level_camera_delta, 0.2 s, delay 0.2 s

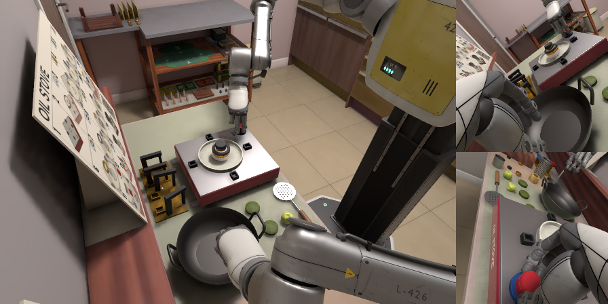R 52 615 767, 0 100 -1, -8 -1 -100, 23, tips 15 28 134, 27 67 134, 6 68 134, -11 47 60. L 27 542 247, -8 98 19, 42 20 -88, 26, tips 15 -30 134, 25 -71 135, 7 -72 135, -11 -43 71. Base. Camera 699, 1 69 72, 100 -1 0

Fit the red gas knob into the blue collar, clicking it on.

R501499502501500499485t507550475i495479491m499477490r500500500 L500500500500500500501t500500500i500500500m500500500r500500500 B500500500
